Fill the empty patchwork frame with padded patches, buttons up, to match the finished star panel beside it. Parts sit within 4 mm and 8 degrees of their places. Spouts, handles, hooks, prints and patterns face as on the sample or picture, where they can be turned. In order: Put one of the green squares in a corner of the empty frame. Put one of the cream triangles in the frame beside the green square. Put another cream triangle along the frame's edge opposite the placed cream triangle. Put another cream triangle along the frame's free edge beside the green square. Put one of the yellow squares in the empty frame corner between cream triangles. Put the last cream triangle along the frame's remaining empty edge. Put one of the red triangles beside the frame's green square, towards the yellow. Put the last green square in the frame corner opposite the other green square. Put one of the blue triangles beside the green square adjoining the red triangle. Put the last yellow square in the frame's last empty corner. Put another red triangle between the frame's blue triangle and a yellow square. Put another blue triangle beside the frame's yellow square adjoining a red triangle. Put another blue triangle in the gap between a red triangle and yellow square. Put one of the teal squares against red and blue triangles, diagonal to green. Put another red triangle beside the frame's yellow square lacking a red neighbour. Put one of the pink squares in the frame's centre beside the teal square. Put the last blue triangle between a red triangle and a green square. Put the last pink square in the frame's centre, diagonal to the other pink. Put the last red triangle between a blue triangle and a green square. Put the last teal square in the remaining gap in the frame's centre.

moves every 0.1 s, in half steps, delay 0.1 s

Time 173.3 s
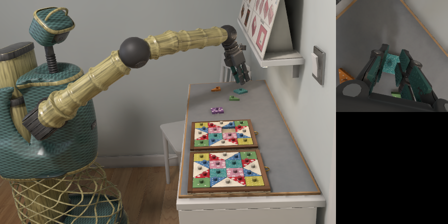C523 R572645684530594514544499410025e460585602

R501536498
R503536497
R501524498
R498510500
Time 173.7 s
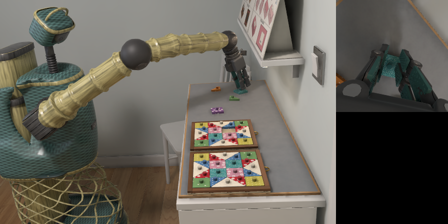C523 R573652683530594514544499410025e461586601

hold
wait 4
R500498498
hold
hold
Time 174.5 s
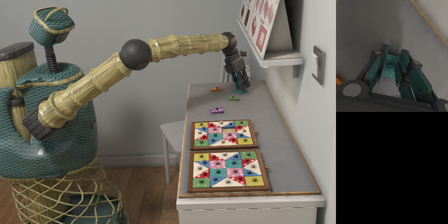C523 R573652683530594514544499410025e461587601

hold
R500500500500500500475
hold
hold
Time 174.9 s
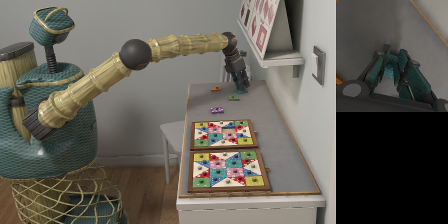C523 R573652683530594514544499410012e461587600

hold
R500490502
R500472502
R497458495500506498500
R493456481500514498500e484476494
